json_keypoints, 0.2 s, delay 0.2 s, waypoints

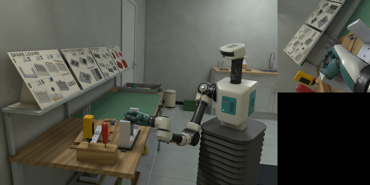R 640 -342 175, 95 -32 7, -32 -95 2, 0, tips 18 35 106, 20 51 107, 7 45 62, -10 43 56, -22 42 51. Base. Camera 1362 501 580, -68 -69 -23, -72 70 2
{"arm": {"points": [526.6, -303.7, 167.0, 643.3, -332.3, 174.9, 636.9, -351.2, 175.3], "thumb": [17.7, 35.4, 106.4], "index": [19.5, 51.5, 107.4], "middle": [6.7, 45.3, 62.3], "ring": [-9.8, 42.9, 55.6], "little": [-21.7, 41.7, 50.7]}, "base": [0.0, 0.0, 0.000]}

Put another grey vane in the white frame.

{"arm": {"points": [525.8, -303.9, 165.0, 642.5, -332.5, 172.4, 636.1, -351.4, 172.9], "thumb": [17.7, 39.7, 104.5], "index": [20.3, 47.1, 104.5], "middle": [6.7, 44.5, 62.8], "ring": [-9.9, 43.1, 55.3], "little": [-21.4, 41.7, 50.7]}, "base": [-0.1, -0.3, 0.000]}
